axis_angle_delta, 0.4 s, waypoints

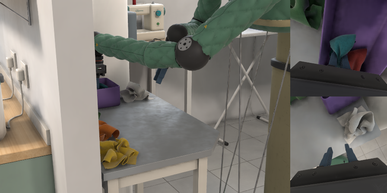R 399 -289 101, 40 -10 -91, -25 -97 0, 40. L 658 -359 63, 6 9 -99, 1 -100 -9, 10. Base. Camera 1179 1256 560, -40 -87 -30, -90 43 -2

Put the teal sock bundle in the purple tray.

right position: 0.0 0.0 0.0
left position: -0.5 0.0 -2.5; rotation: -0.10 0.99 0.06 1.4; gripper: 0.5
base: 0.0 0.0 0.0
